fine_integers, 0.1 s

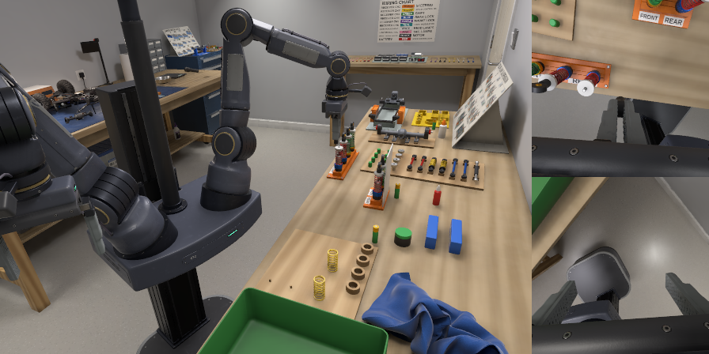R 310 -378 255, 0 1 -100, -39 -92 -1, 110. L 254 469 176, 0 0 -100, 37 -93 0, 7. Base. Camera 854 -449 589, -64 62 -45, 72 69 -7
30956,-37842,25477,-30722,6174,-14,11000,25429,46901,17609,30839,5892,-4,679,0,0,0

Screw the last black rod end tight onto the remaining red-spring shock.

30946,-37858,25476,-30720,6175,-5,11000,23870,50815,17567,30674,6697,-11,0,-13,12,2
